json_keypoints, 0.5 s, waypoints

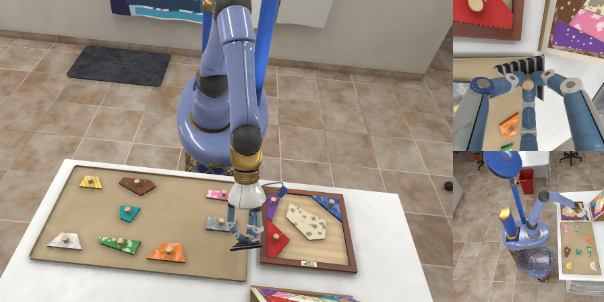R 576 142 1007, 50 13 -85, 82 -38 43, 8, tips 0 -13 146, 11 6 146, -9 6 146. Base. Camera 1047 68 1788, -70 0 -72, -8 99 7
{"arm": {"points": [515.1, 126.2, 1109.6, 563.9, 147.0, 1001.1, 587.1, 136.2, 1013.1], "thumb": [0.0, -13.0, 146.0], "index": [10.6, 5.8, 145.9], "middle": [-9.5, 6.1, 146.0]}, "base": [0.0, 0.0, 0.000]}

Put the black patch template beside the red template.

{"arm": {"points": [512.4, 169.3, 1109.0, 564.2, 187.3, 1001.8, 579.1, 195.6, 1012.3], "thumb": [0.0, -1.4, 140.0], "index": [-4.1, -2.5, 136.2], "middle": [5.1, -2.6, 136.4]}, "base": [0.2, 0.2, 0.000]}
